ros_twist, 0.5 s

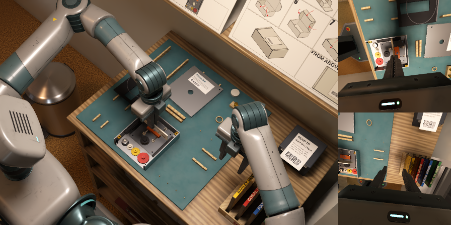R 499 -331 186, 0 0 -100, 1 -100 0, 56. L 471 -40 101, 1 0 -100, 100 0 1, 3. Base. Camera -27 -510 1331, 40 32 -86, 67 -74 3

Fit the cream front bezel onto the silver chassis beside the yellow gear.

right_twist: {linear: {x: 0.000, y: 0.000, z: 0.000}, angular: {x: 0.00, y: 0.00, z: 0.00}}
right_gripper: {position: 0.056}
left_twist: {linear: {x: -0.164, y: 0.000, z: -0.027}, angular: {x: 0.00, y: 0.00, z: 0.00}}
left_gripper: {position: 0.000}
cmd_vel: {linear: {x: 0.000, y: 0.000}, angular: {z: 0.000}}
